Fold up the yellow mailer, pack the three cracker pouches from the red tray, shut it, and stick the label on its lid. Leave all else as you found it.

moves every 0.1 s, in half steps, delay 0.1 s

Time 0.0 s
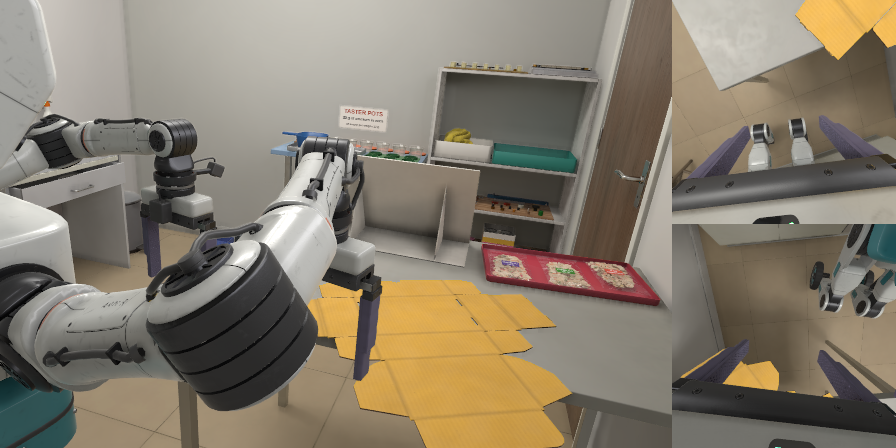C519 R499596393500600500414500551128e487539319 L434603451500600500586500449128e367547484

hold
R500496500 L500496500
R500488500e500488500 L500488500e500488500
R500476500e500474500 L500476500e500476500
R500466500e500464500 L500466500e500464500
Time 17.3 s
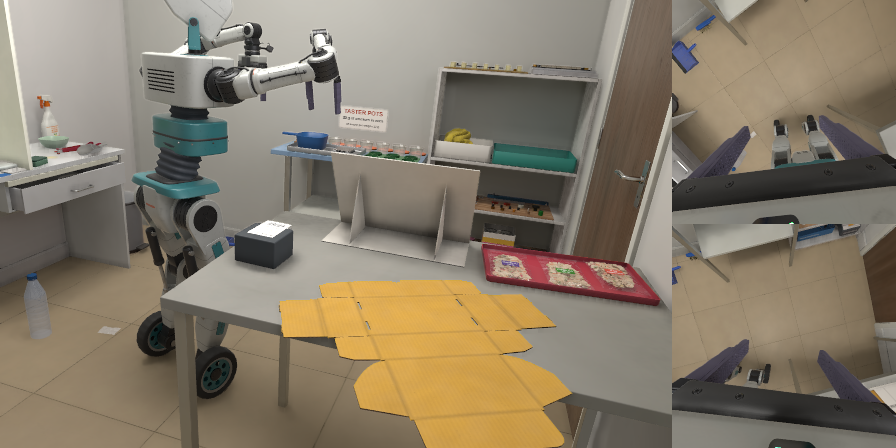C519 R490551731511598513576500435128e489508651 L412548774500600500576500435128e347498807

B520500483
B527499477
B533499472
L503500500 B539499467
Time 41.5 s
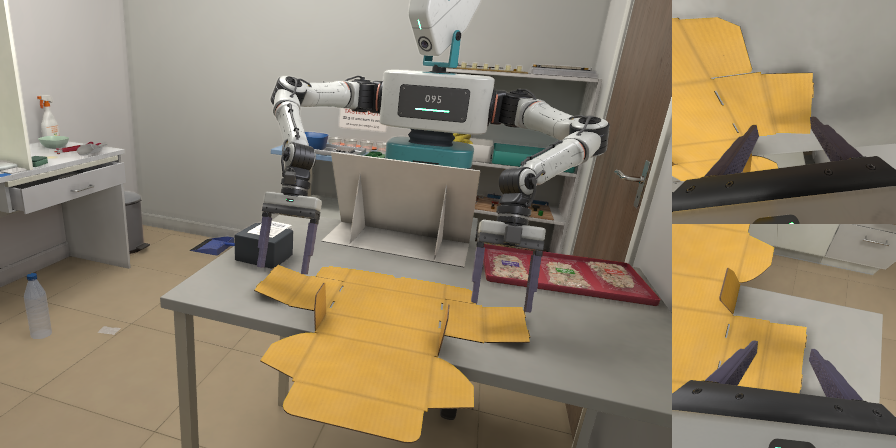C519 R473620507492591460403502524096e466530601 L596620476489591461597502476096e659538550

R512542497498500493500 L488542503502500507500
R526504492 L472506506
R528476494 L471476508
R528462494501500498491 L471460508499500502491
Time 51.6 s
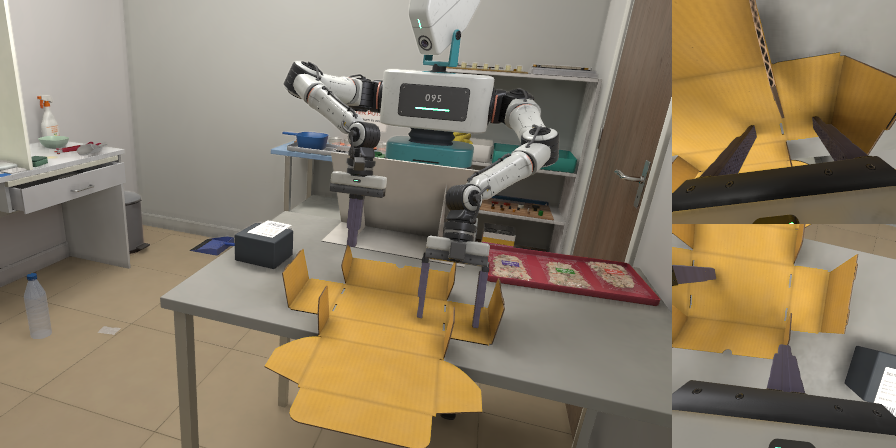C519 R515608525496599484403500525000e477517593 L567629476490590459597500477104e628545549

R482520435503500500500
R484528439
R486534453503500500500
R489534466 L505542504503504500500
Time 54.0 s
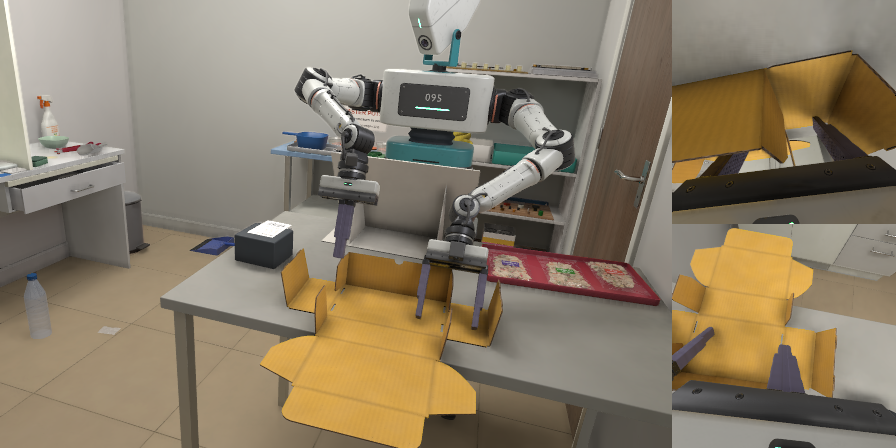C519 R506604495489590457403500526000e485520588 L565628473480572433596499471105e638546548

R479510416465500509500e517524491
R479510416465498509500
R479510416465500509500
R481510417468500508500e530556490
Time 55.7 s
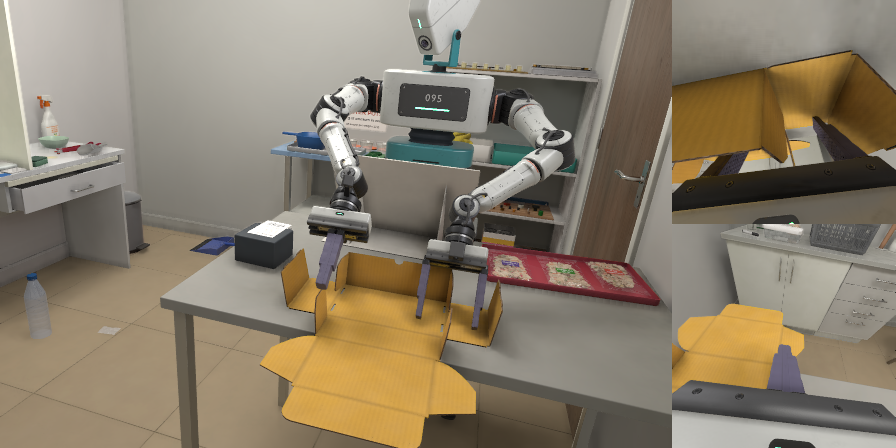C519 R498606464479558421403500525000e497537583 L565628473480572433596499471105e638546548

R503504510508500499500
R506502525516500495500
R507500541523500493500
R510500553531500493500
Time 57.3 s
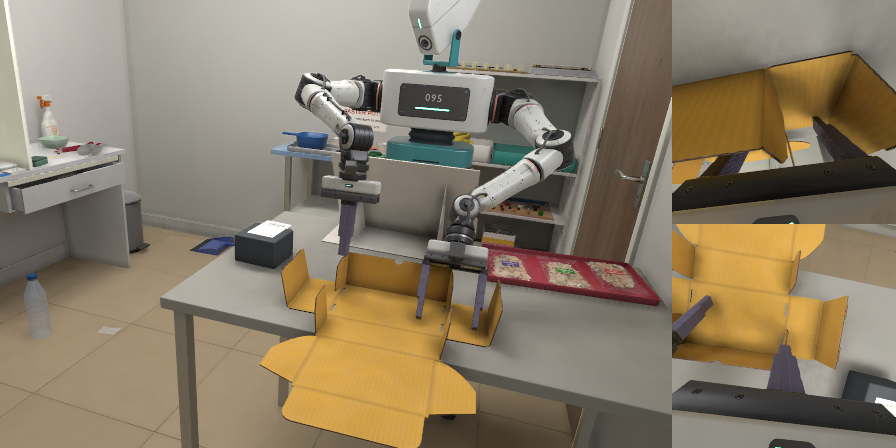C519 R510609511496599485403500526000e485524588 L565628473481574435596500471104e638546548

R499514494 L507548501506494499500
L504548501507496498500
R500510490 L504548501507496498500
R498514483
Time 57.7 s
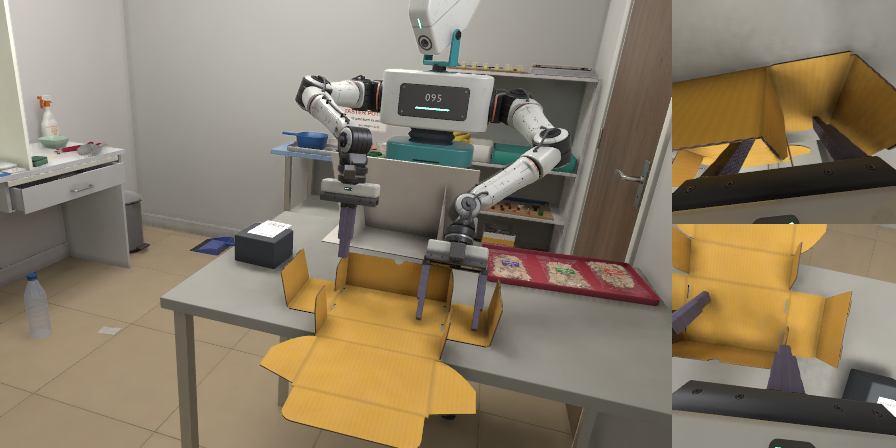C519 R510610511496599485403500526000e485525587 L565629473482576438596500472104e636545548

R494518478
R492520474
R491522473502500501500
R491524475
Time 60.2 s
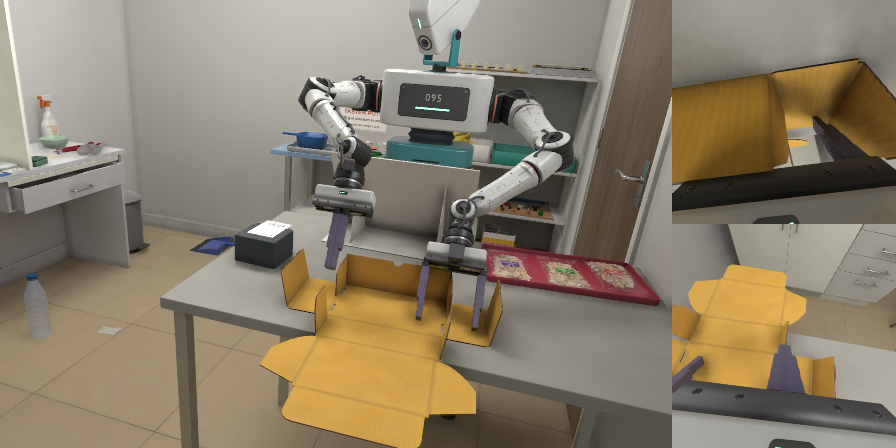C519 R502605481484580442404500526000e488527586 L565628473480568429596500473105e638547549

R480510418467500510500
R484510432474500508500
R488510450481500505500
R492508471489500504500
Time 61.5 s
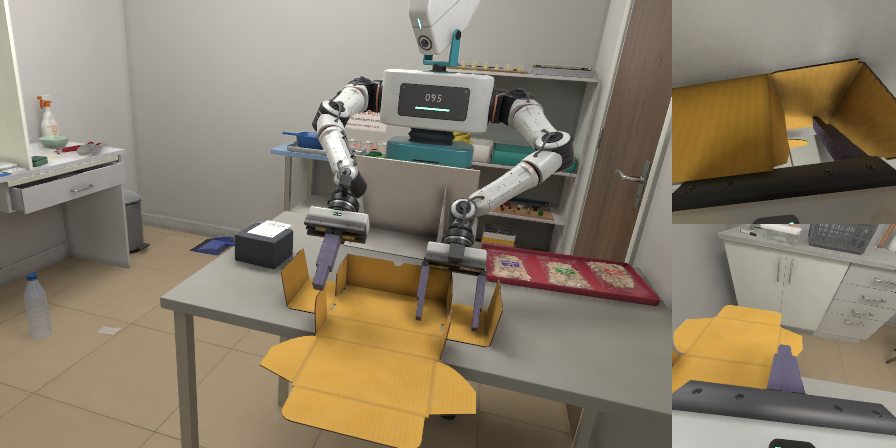C519 R497606462479559422404500526000e497543584 L565628473480568429596500473105e638547549

Re495522506
Re497524508
Re499524504
R497516485
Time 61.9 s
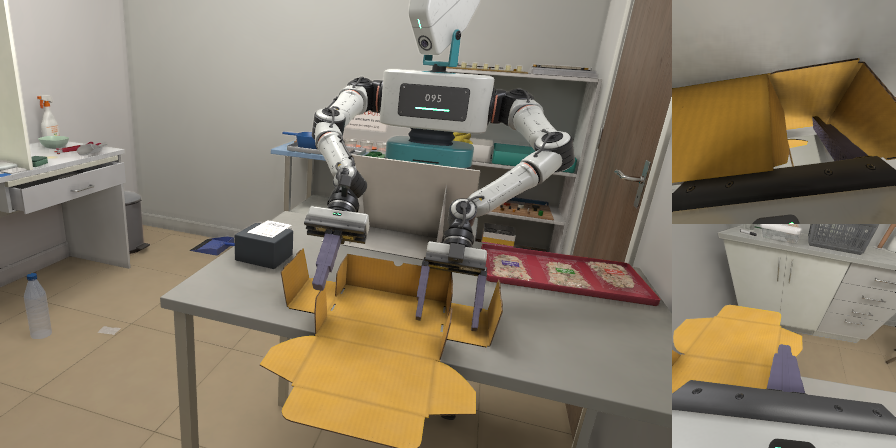C519 R497606462479559422403500526000e496547585 L565628473480568429596500473105e638547549

R494528475
R497536475
R499540484
R501534493
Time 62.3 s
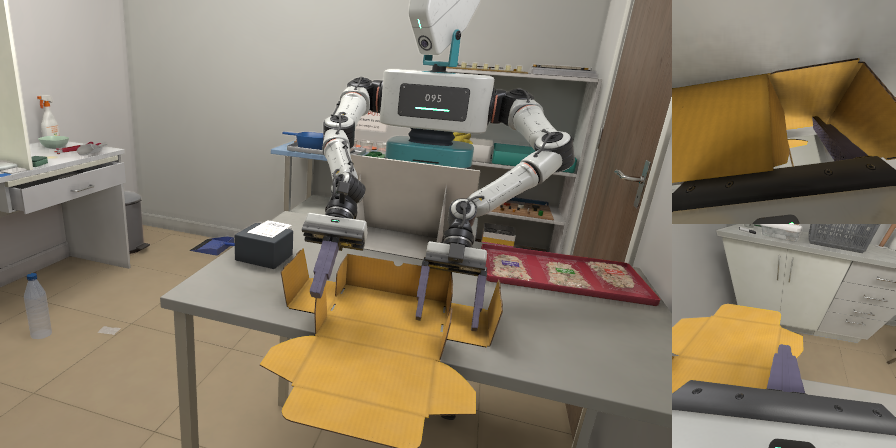C519 R496610459479559422403500526000e510551583 L565628473480568429596500473105e638547549

R501522498
R502512504503500500500
R505502514505500496500
R507496531510500497500
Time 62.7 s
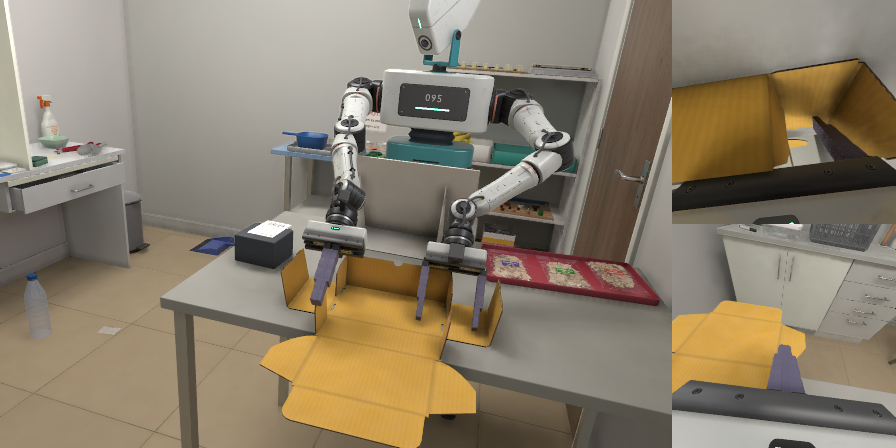C519 R496612460479559422403500526000e504551584 L565628473480568429596500473105e638547549

R510492543512500497500e414472517
R514492551514502495500
R514494554515502497500
R514500557515500497500
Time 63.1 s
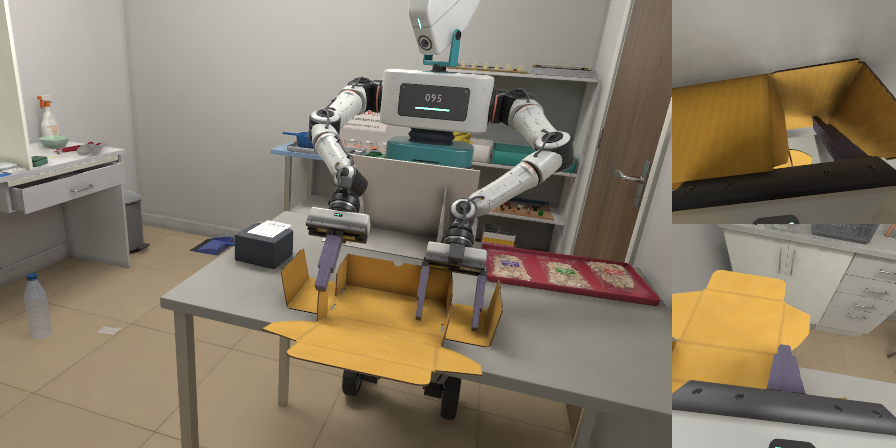C519 R499607469480564426404500526000e489545588 L565628473480568429596500473105e638547549

R515508559515500497500
R516518561516500495500
R515528559518500496500
R514540557516502495500
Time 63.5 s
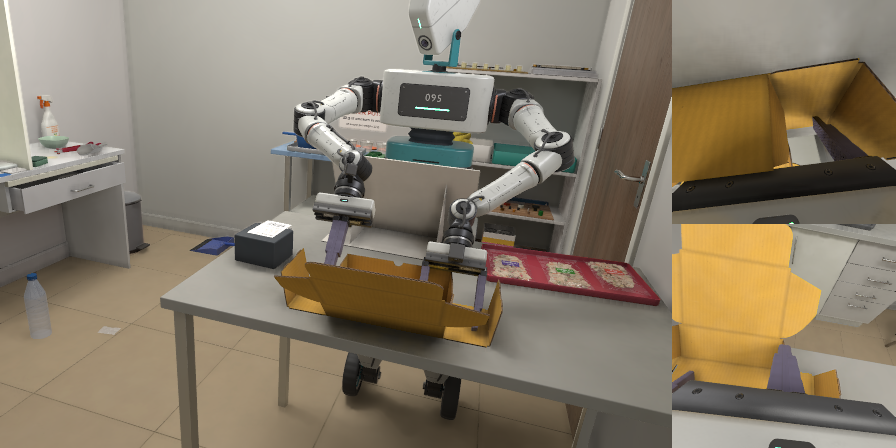C519 R502605481482570431403500526000e480542592 L565628473480568429596500473105e638547549

R512548553516502495500 L505548504503498500487
R509550545
R504546531508500499500 L505546504503500500461
R499538514 L505544504
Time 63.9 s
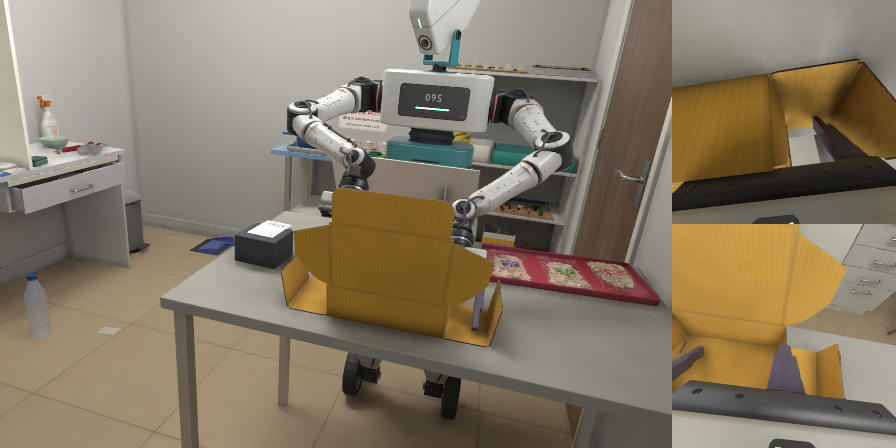C519 R506610492483575436403500526000e476544595 L565628473480568429596500474090e638547549

L506540502503498500460
L506538502
L504536501503500500460
L504532501501500498460
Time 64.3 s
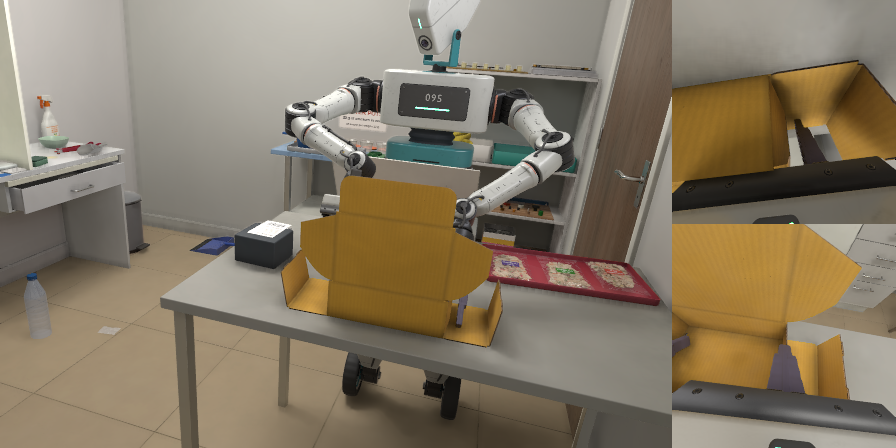C519 R506612493483576437403500526000e476544595 L565628473481568429597501474040e638547549

L506530499
L503528500
L506526499503502500500
hold
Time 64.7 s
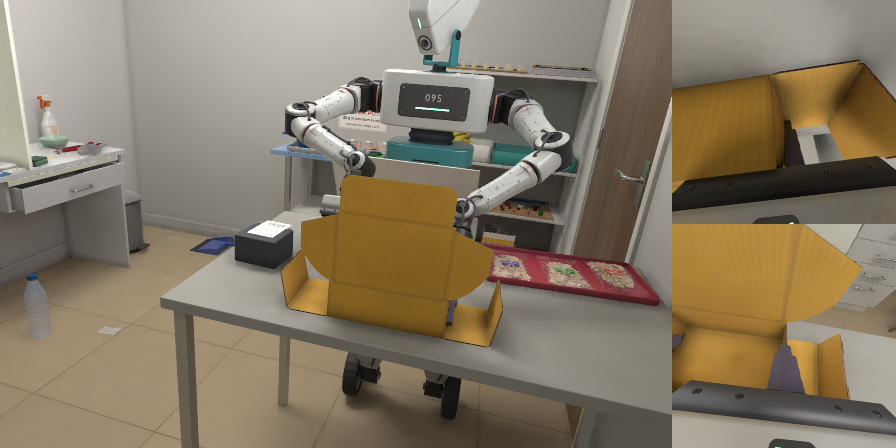C519 R506612493483576437403500526000e476544595 L565628474481568429597500474003e638547549

hold
hold
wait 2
R495512496501502498540
R495506496501502498540
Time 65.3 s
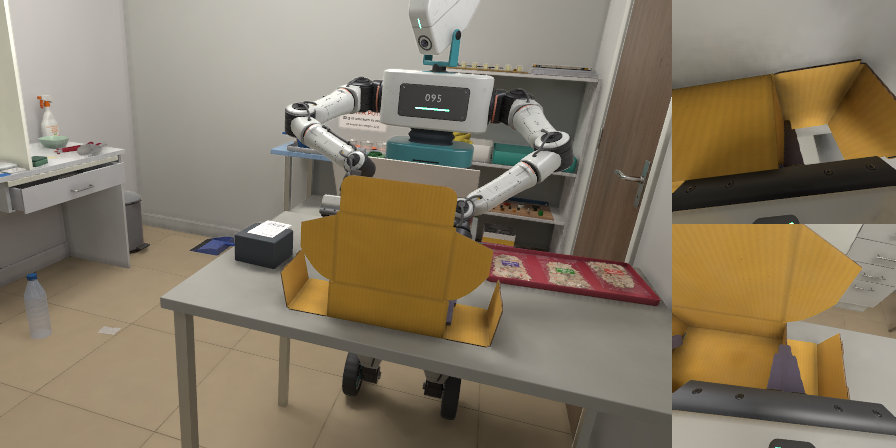C519 R506612493483576437403500526000e476544595 L565628474481568429597500474003e638547549

R496498499502500501540
R497488498502500501540
R498480499500500500540
R498476499500500500540
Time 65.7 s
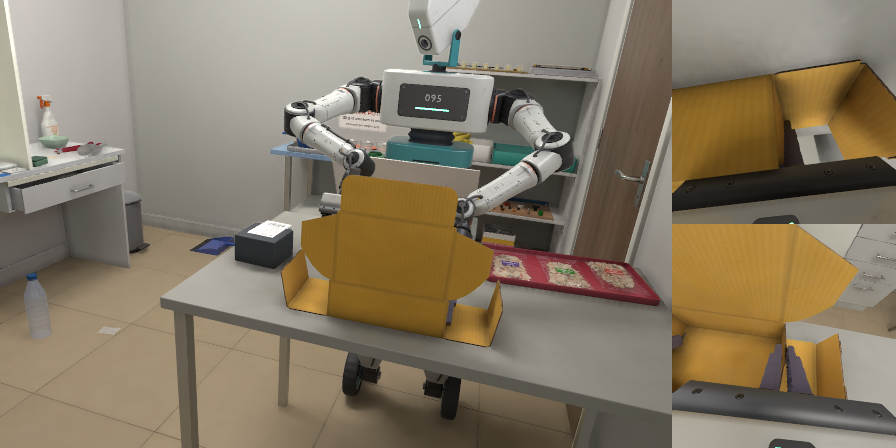C519 R505611493483577438403500526021e476543595 L565628474481568429597501474003e638547549

R494472498501500498540
R492468497504498495540
R485470493509498489540
R474474488513500483528
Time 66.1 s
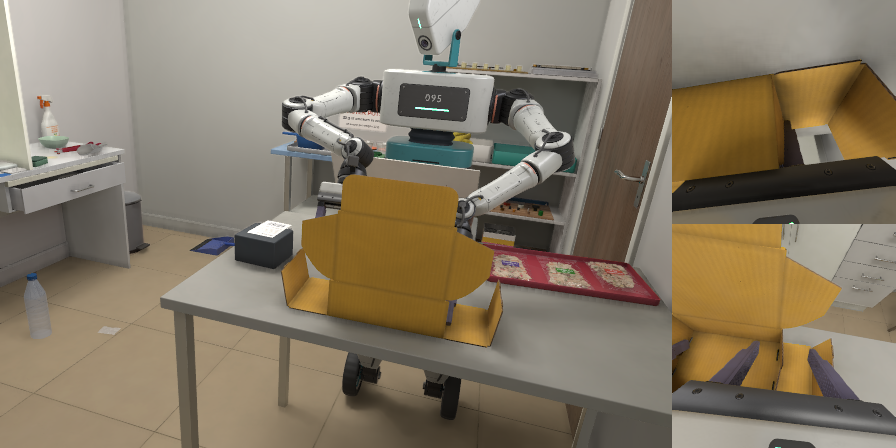C519 R504603493486578439403502525110e473539596 L565628474481568429597501474002e638547549

R454484484514500475500
R437494487514498473500
R429512490511496473500
R439530491507496478500
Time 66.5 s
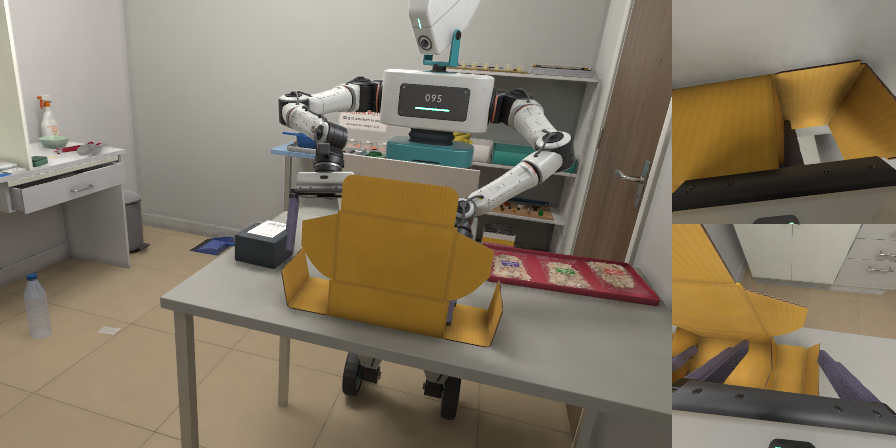C519 R495599491499584446404515525128e471537598 L565628474480568430596501474002e638547549

R486558489504498488500e512524497
R531576486e528528484
R534584489
R513580493
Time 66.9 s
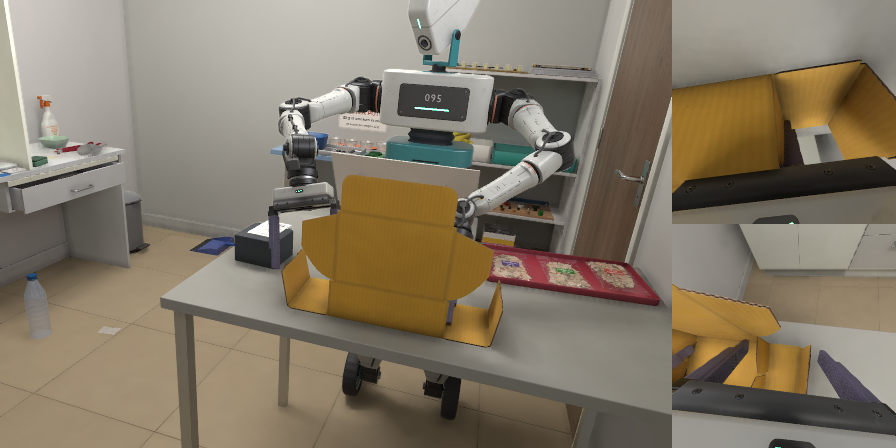C519 R492612489509586449406525524128e475545596 L565628474480568430596501473002e638547549

R505570496
R508556496
R511536496
R513518493
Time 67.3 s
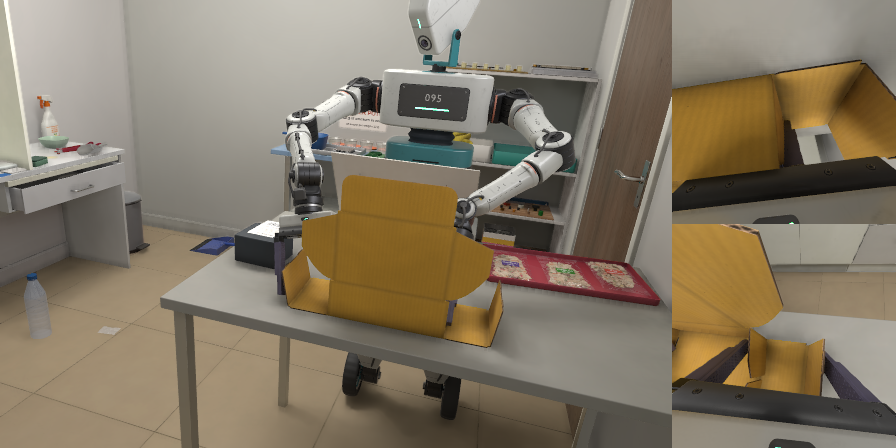C519 R493625489509586449406524524128e479550595 L565628474480568430596500473002e638547549

R525510491
R537508488
R534498489
R525484491
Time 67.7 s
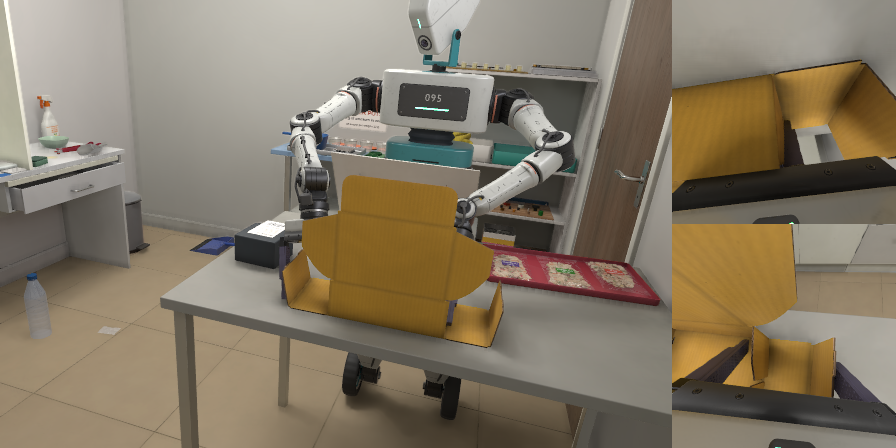C519 R497626487507586450406522525128e482550593 L565628474480568430596500473002e638547549

R526462492
R533448493
R543446490e498470493
R547450488e503470490
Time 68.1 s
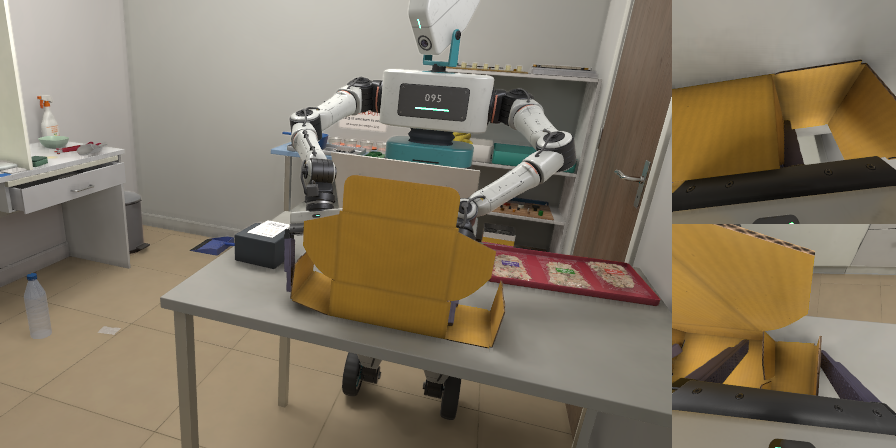C519 R499618487506586450406522525128e480545593 L566628473480568429596501473003e640547549

R511470499497498490500
R465498509499500489500
R447528510499500492500
R462546506
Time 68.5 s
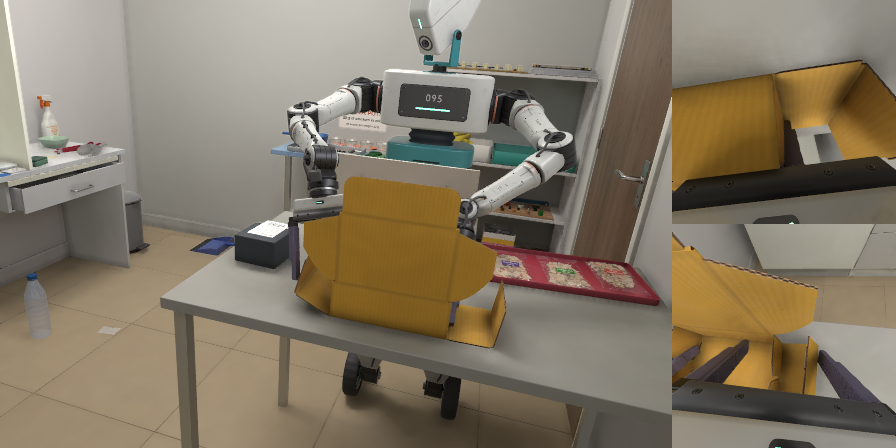C519 R497613487510585448407526525128e476545595 L566628473480568429596500473003e639547549

R485556503
R500556497501500498500
R523536493500500497500
R541504486498502493500
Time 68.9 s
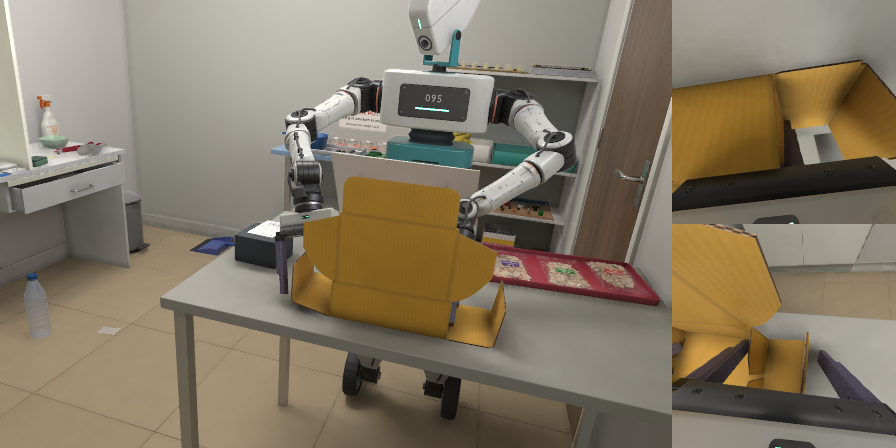C519 R495624488512585449407528524128e479551595 L566628473480568430596500473002e639547549

R540468488497500485500
R529442489494500475496
R533432490491498465500
R536434490491498463481e478498516
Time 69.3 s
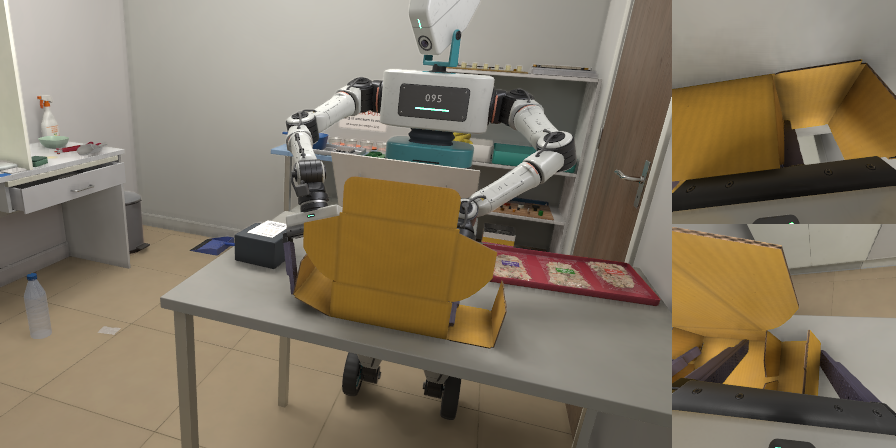C519 R501615486523580445412541524128e476550597 L566628473480568429596500473003e639547549

R533448490492500461500e486504512
R525464491491500463470
R515486494492500468500
R506500495494500478500
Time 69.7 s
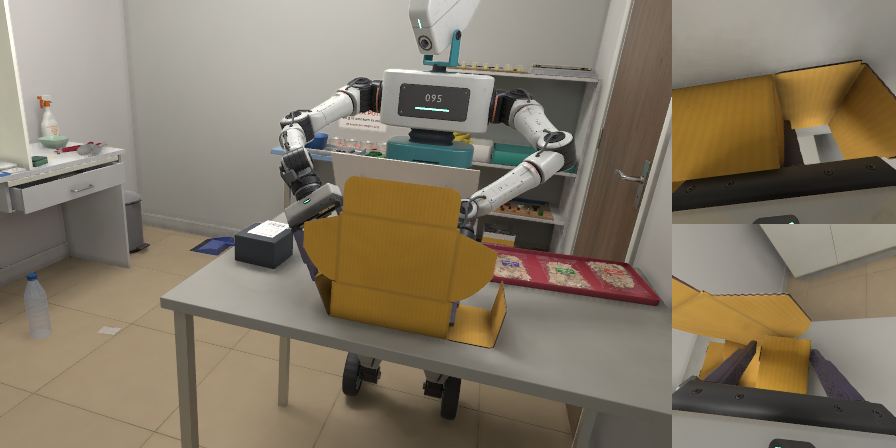C519 R508605485543567440426565519098e474553600 L566628473481568430596500474002e639547549

R505504496
R505506496500500497500
R502506497500500497500
R500504497501500498476
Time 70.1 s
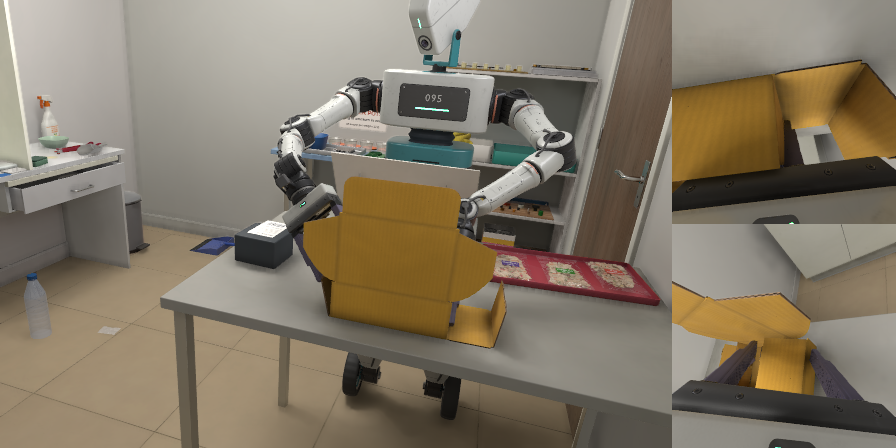C519 R508605485548563439431570518098e474555600 L566628473481568430596500474002e639547549

R500504497
hold
hold
hold
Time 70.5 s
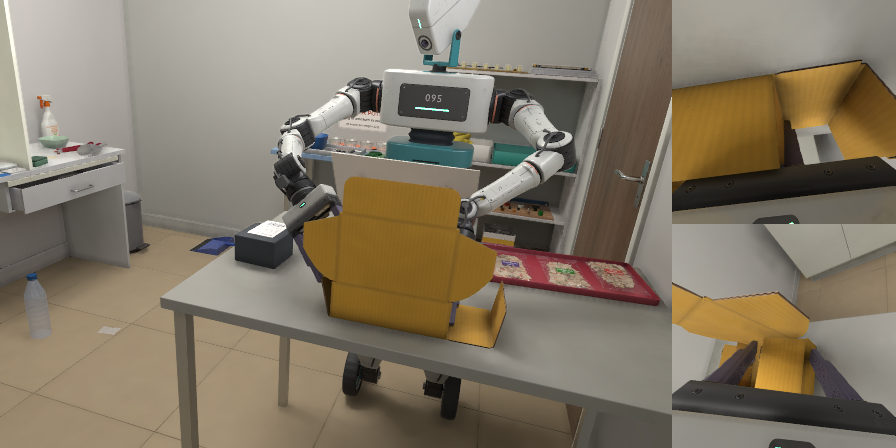C519 R508605485548563439431570518086e474555600 L566628473481568430596500474002e639547549

hold
R500504497500500500479
R497508498501500506500
R497512498502500514500
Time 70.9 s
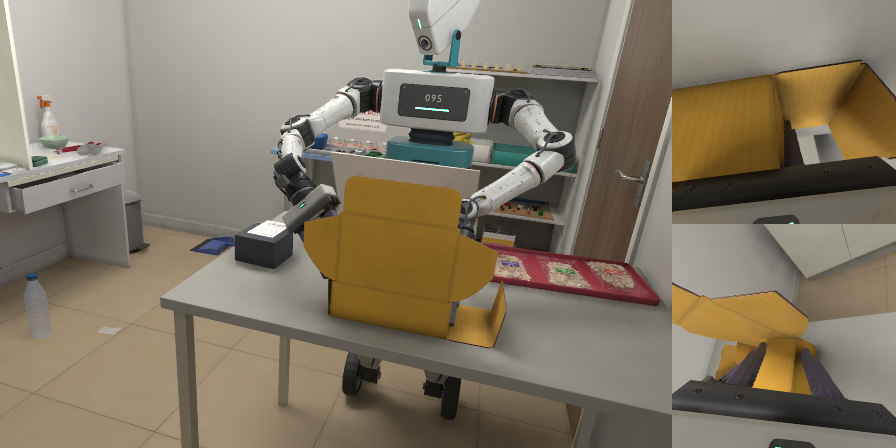C519 R508605485548563439431570518054e474555600 L566628473481568430597500474002e639547549

R497518498503502522500
R497522498504504531497
R498522496504504534500
R502520494501504534500
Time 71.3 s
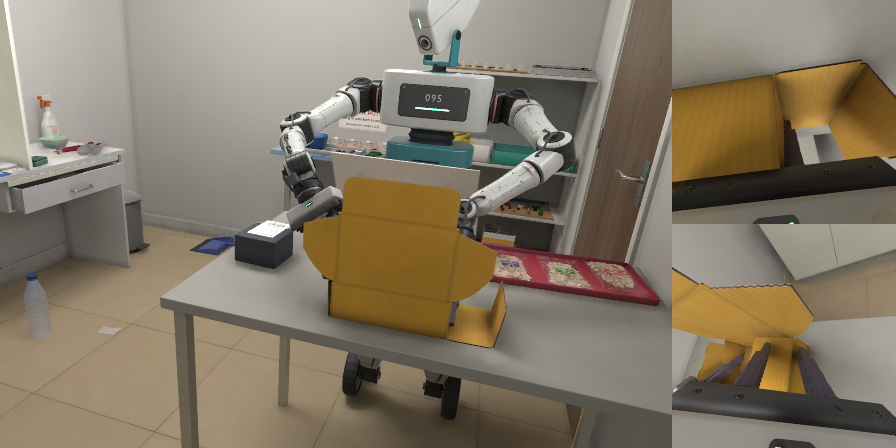C519 R508608485536571439421558520051e474552599 L566628473481568429597500474002e639547549

R502520494500504533500
R502520494500504533494e513476483
R502522494500504533500
R501522493497504533484
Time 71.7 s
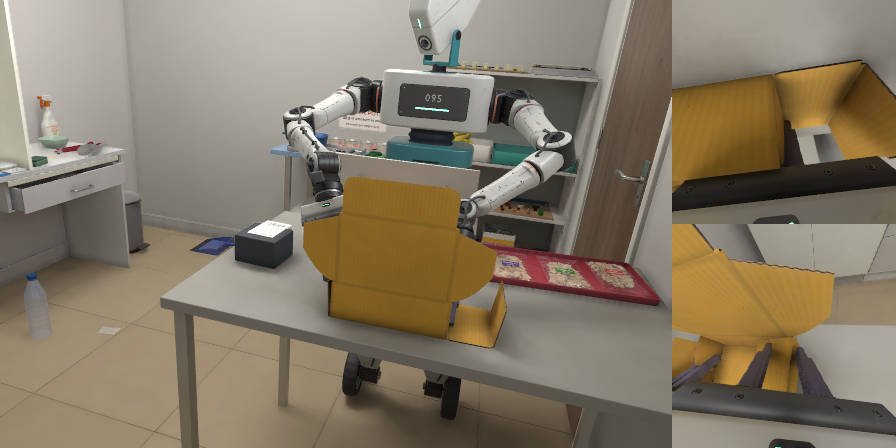C519 R508612484512578438409533523045e477546595 L566628473481568429597500474002e639547549

R499526494496504532500
R499530494493504532494
R492540494491502531500
R489544494489500527500
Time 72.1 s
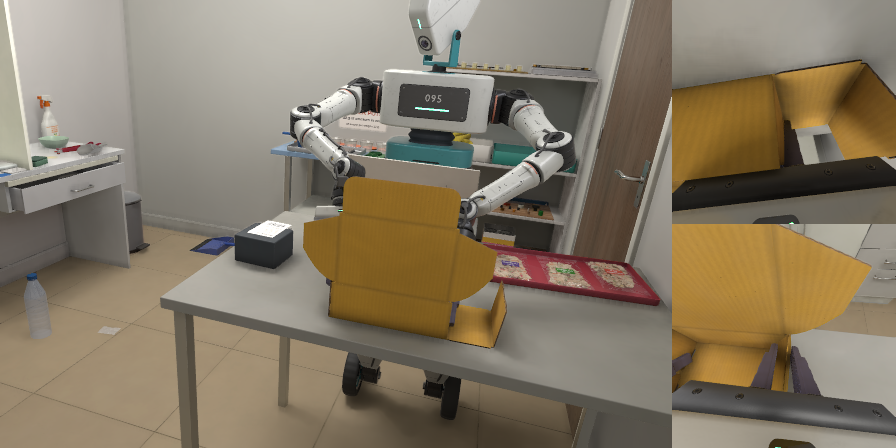C519 R507616483490575434404510526024e482547592 L566628473481568429597500474002e639547549

R481536495491500518500
R474530495495502509500
R472522496499502504475
hold
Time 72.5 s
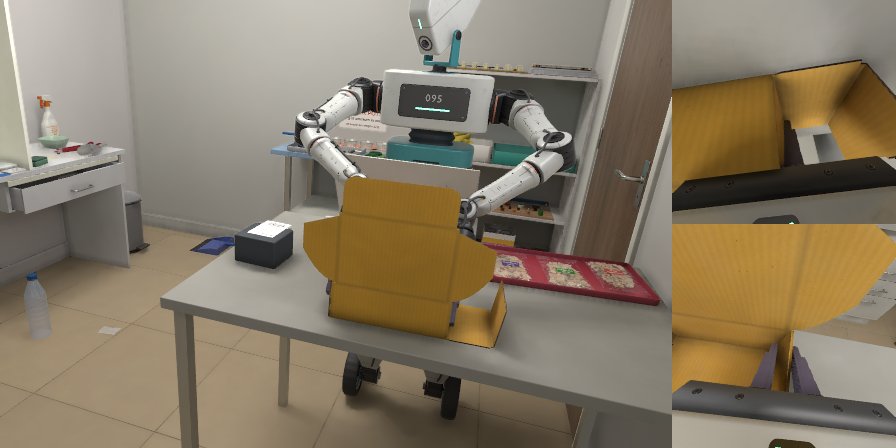C519 R506620482483568429403501524019e483550592 L566628473481568429597500474002e638547549

hold
hold
hold
hold
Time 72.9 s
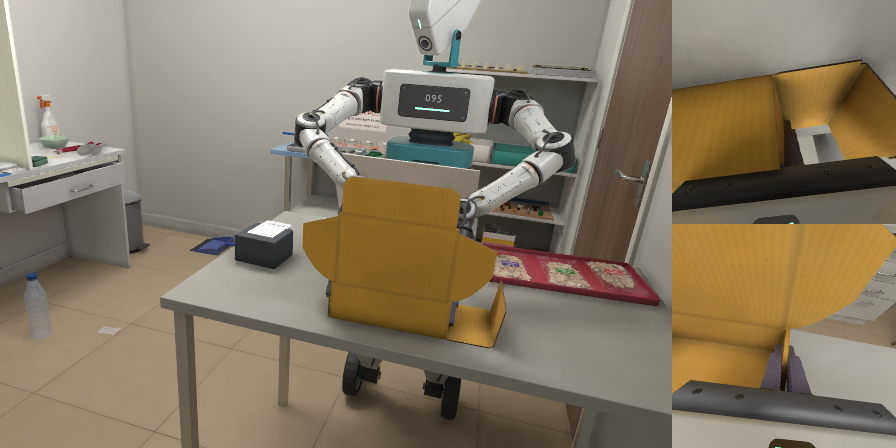C519 R505621482482568429403500525009e483550592 L566628473481568429597500475003e638547549

hold
hold
hold
hold
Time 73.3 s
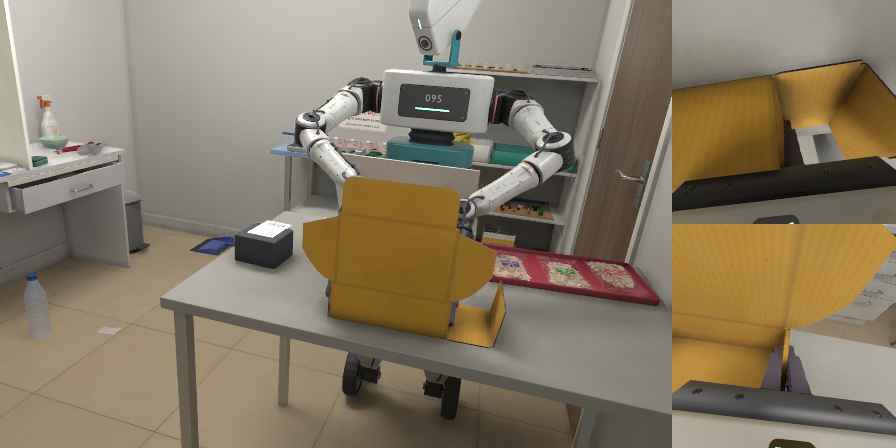C519 R505621482481568429403500525008e483550592 L566628473481568429597500475003e638547549

hold
hold
Re498492499
Re499478494
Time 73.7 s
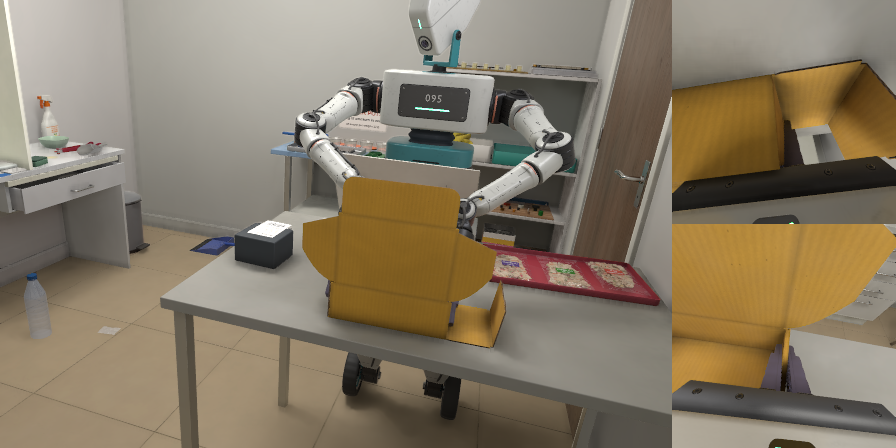C519 R505621482481568429403500525008e484549592 L566628473481568429597500475002e638547549

Re500470490
Re503468490
Re506466489
Re509466489
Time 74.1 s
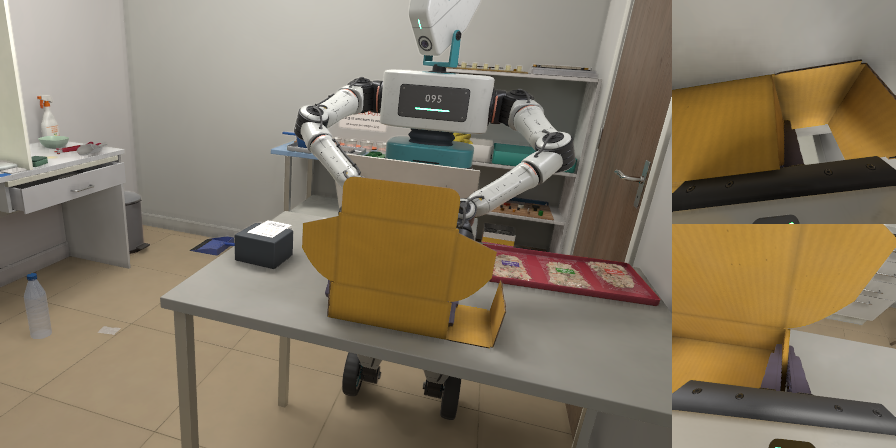C519 R505621482481568429403500525008e485542589 L566628473481568429597500475003e638547549

hold
hold
R491508498501500498507
R491516498
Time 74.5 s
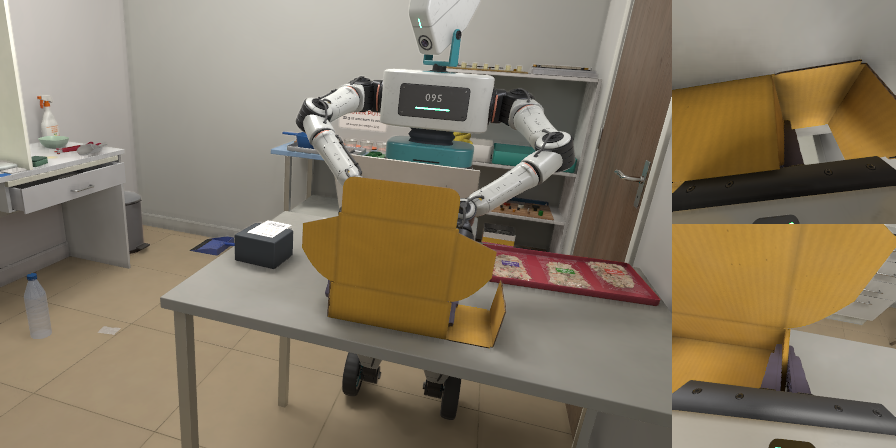C519 R505621482481568429403500525008e486540588 L566628473481568429597500475002e638547549

R491526498
R491540498
R492552501503500500507
R493556502
